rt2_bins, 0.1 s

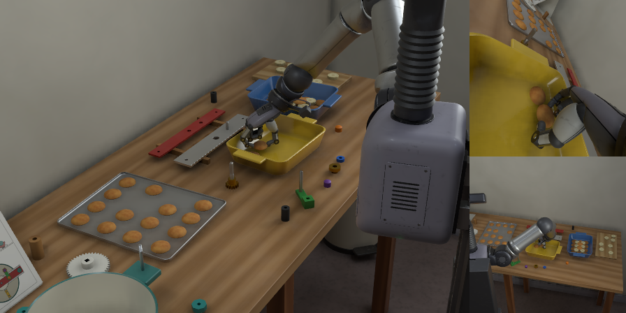R 419 -388 14, 0 0 -100, 89 45 0, 18, tips 13 17 91, 14 60 92, 6 37 57, -8 35 51. Base. Camera 17 1021 822, 27 -83 -49, -95 -30 -3

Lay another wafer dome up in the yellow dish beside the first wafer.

0 129 130 127 128 128 128 204 128 128 128 128 128 128 128 128 128 128 128 128 128 128 128
